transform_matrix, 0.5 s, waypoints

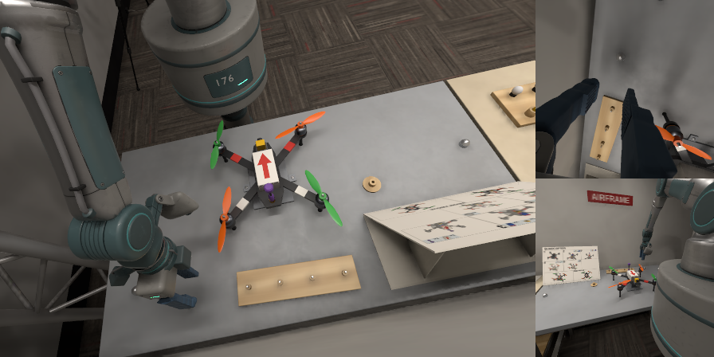R 636 -306 136, 13 -4 -99, -93 34 -14, 41. Base. Camera 790 -118 684, -45 10 -89, 45 89 -12
matrix: -0.343 -0.930 0.135 0.636 -0.939 0.340 -0.041 -0.306 -0.008 -0.140 -0.990 0.136; gripper: 0.041
base: 0.000 0.000 0.000

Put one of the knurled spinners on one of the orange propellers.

matrix: -0.011 -1.000 0.000 0.646 -1.000 0.011 -0.006 -0.375 0.006 0.000 -1.000 0.054
